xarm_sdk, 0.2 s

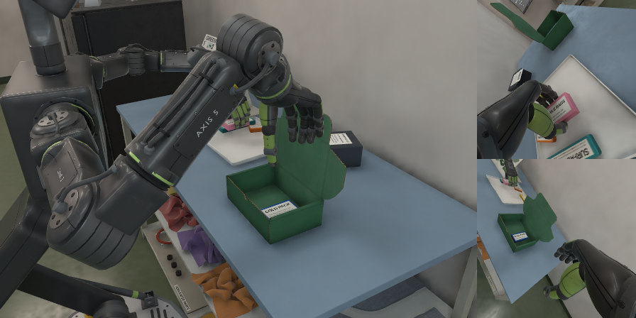R 399 -422 1123, 7 0 -100, 78 63 5, 67, tips 15 5 125, 21 88 125, 4 88 125, -12 88 122, -28 90 109. L 541 352 828, 14 3 -99, -19 98 1, 44, tips 16 -17 124, 21 -76 126, 4 -76 125, -12 -76 121, -27 -73 110. Base. Camera 147 -986 1437, 25 84 -48, 95 -31 -3
right.set_servo_cartesian([398.9, -421.6, 1122.7, 177.1, 2.5, 129.0])
right.set_gripper_position(596)
right.move_thumb(15.1, 5.4, 124.6)
right.move_index(21.4, 87.5, 125.4)
right.move_middle(3.8, 87.9, 125.3)
right.move_ring(-12.3, 88.1, 122.0)
right.move_little(-27.6, 90.5, 108.7)
left.set_servo_cartesian([540.7, 351.8, 828.0, 179.7, 8.5, -169.4])
left.set_gripper_position(392)
left.move_thumb(15.9, -16.7, 124.2)
left.move_index(21.2, -75.9, 125.5)
left.move_middle(4.3, -76.0, 124.9)
left.move_ring(-12.2, -75.5, 121.4)
left.move_little(-27.2, -72.5, 109.6)
base.move(0.0, 0.0, 0.0)

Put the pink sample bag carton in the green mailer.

right.set_servo_cartesian([398.4, -421.4, 1122.9, 177.1, 2.5, 129.0])
right.set_gripper_position(595)
right.move_thumb(14.9, 5.7, 124.5)
right.move_ring(-12.5, 87.8, 122.0)
right.move_little(-27.8, 90.3, 108.7)
left.set_servo_cartesian([525.5, 301.5, 840.8, 179.8, 8.5, -169.5])
left.set_gripper_position(260)
left.move_thumb(16.5, -35.8, 120.4)
left.move_index(20.8, -62.7, 122.9)
left.move_middle(4.3, -70.9, 123.8)
left.move_ring(-11.9, -72.2, 120.8)
left.move_little(-27.2, -73.2, 109.6)
